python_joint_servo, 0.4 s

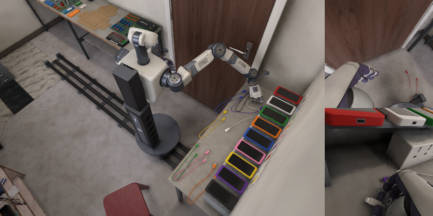R joints 101 15 136 70 -4 36 -51, 472 -686 790, 22 -30 -93, -80 -60 0, 1, tips 18 34 106, 19 56 108, 7 44 67, -9 40 59, -21 40 54. L joints 14 27 -26 126 51 -96 53, 364 64 785, -50 -44 -74, -86 21 46, 96, tips 15 12 123, 21 -106 124, 4 -106 125, -13 -107 122, -28 -104 102. Torso joints 609. Base. Camera -589 -728 2104, 39 39 -84, 59 -80 -10
right.servo_j([1.770, 0.254, 2.375, 1.227, -0.061, 0.629, -0.896])
right.gripper.move(0.001)
right.move_thumb(0.018, 0.034, 0.106)
right.move_index(0.019, 0.056, 0.108)
right.move_middle(0.007, 0.044, 0.067)
right.move_ring(-0.009, 0.040, 0.059)
right.move_little(-0.021, 0.040, 0.054)
left.servo_j([0.243, 0.464, -0.461, 2.204, 0.896, -1.683, 0.931])
left.gripper.move(0.096)
left.move_thumb(0.015, 0.012, 0.123)
left.move_index(0.021, -0.106, 0.124)
left.move_middle(0.004, -0.106, 0.125)
left.move_ring(-0.013, -0.107, 0.122)
left.move_little(-0.028, -0.104, 0.102)
torso.move(0.609)
base.move(0.000, 0.000, 0.000)

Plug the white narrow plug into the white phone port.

right.servo_j([1.812, 0.245, 2.361, 1.253, -0.066, 0.637, -0.915])
right.gripper.move(0.000)
right.move_thumb(0.018, 0.035, 0.105)
right.move_index(0.020, 0.051, 0.106)
right.move_middle(0.007, 0.045, 0.065)
right.move_ring(-0.010, 0.041, 0.058)
right.move_little(-0.021, 0.041, 0.052)
